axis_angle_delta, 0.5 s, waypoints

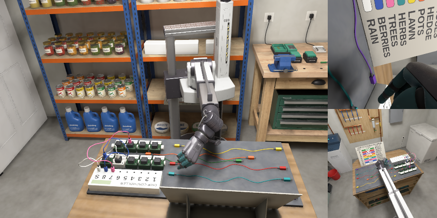R 816 -247 81, -20 -67 -71, 96 -28 0, 6, tips 15 30 122, 15 65 122, 6 37 87, -9 31 78, -18 32 70. Base. Camera 1678 -335 925, -84 4 -54, 9 99 -7

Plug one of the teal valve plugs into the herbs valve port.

position: -0.7 -3.1 -4.7; rotation: -0.96 0.26 -0.07 10.7; gripper: 0.7; thumb: 0.0 0.0 0.0; index: 0.0 0.0 0.0; middle: 0.0 0.0 0.0; ring: 0.0 0.0 0.0; little: 0.0 0.0 0.0
base: 0.0 0.0 0.0
